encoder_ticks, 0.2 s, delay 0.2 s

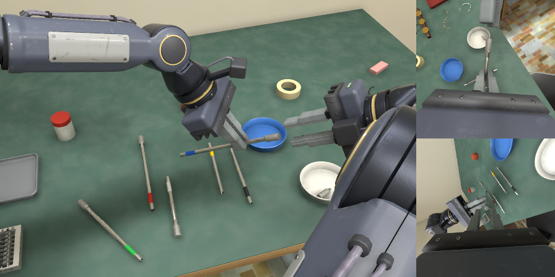R joints 6 58 -17 50 51 89 166, 630 -169 190, 0 85 -53, -21 -52 -83, 24. L joints -4 63 29 64 -25 45 -58, 627 -75 138, 17 -52 -84, -99 -9 -14, 7. Torso joints 523. Camera 131 -233 655, 65 29 -70, 38 -92 -2
2120,2711,1852,2619,2623,3055,3937,24,2006,2770,2377,2771,1769,2564,1382,7,523

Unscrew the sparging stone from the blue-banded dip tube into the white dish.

2094,2725,1852,2655,2634,3006,3969,24,2005,2770,2376,2771,1769,2564,1383,0,523
